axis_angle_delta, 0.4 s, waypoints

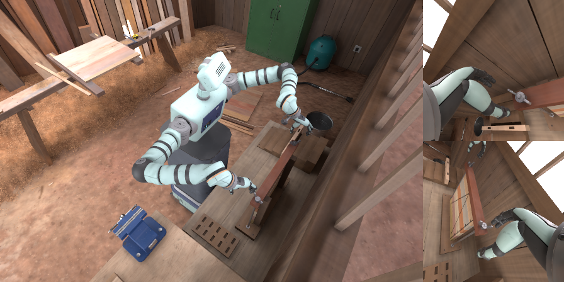R 489 -321 455, 4 4 -100, 72 69 5, 61, tips 12 2 104, 18 76 106, 4 77 105. L 548 135 427, 5 3 -100, -90 -43 -6, 62, tips 13 -2 104, 18 -77 106, 3 -77 105. Base. Camera 649 -737 1286, -38 51 -77, 80 60 0

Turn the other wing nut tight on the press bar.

right position: 0.0 0.0 0.0; gripper: 6.1; thumb: 0.0 0.0 0.0; index: 0.0 0.0 0.0; middle: 0.0 0.0 0.0
left position: 1.1 -0.6 -0.5; rotation: -0.02 -0.01 1.00 17.1; gripper: 6.4; thumb: 0.0 0.0 0.0; index: 0.0 0.0 0.0; middle: 0.0 0.0 0.0
base: 0.0 0.0 0.0
